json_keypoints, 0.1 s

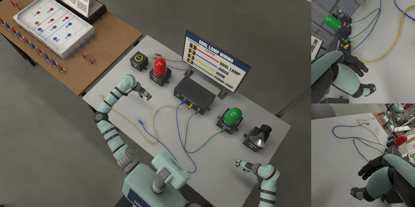R 519 -297 142, 4 1 -100, 0 100 1, 28, tips 13 19 104, 18 60 105, 4 60 106. L 520 449 103, 4 0 -100, -36 93 -1, 28, tips 13 -19 104, 18 -60 105, 3 -60 105. Base. Camera 67 -72 1526, 30 28 -91, 64 -77 -3
{"right": {"points": [513.8, -297.8, 261.8, 519.0, -320.9, 141.7, 518.8, -272.6, 142.2], "thumb": [12.7, 18.9, 104.1], "index": [17.7, 59.5, 105.3], "middle": [3.9, 60.0, 105.6]}, "left": {"points": [515.6, 449.2, 222.6, 511.6, 471.6, 102.4, 528.7, 426.8, 103.0], "thumb": [12.8, -19.1, 104.3], "index": [18.2, -59.5, 105.4], "middle": [3.1, -59.7, 104.8]}, "base": [0.0, 0.0, 0.000]}

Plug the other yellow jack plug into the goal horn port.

{"right": {"points": [513.9, -297.8, 262.0, 519.2, -321.1, 141.9, 519.0, -272.8, 142.3], "thumb": [12.6, 18.9, 104.1], "index": [17.7, 58.8, 105.3], "middle": [4.3, 60.0, 105.5]}, "left": {"points": [504.1, 467.7, 221.8, 497.6, 489.8, 101.7, 518.8, 446.9, 102.1], "thumb": [12.7, -19.1, 104.3], "index": [18.1, -59.6, 105.4], "middle": [3.1, -59.7, 104.7]}}
